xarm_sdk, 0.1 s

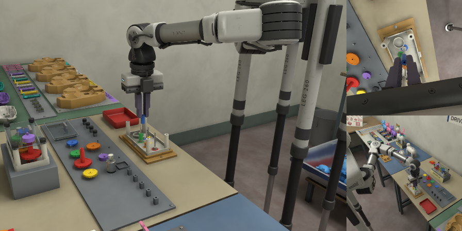R 621 -31 90, 0 0 -100, -100 9 0, 11. Base. Camera 1036 792 457, -50 -78 -38, -85 53 3
arm.set_servo_cartesian([621.0, -31.4, 89.9, 179.9, -0.1, -95.4])
arm.set_gripper_position(82)
base.move(0.0, 0.0, 0.0)

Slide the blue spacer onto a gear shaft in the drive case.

arm.set_servo_cartesian([621.0, -31.5, 78.9, 180.0, -0.1, -95.4])
arm.set_gripper_position(1)
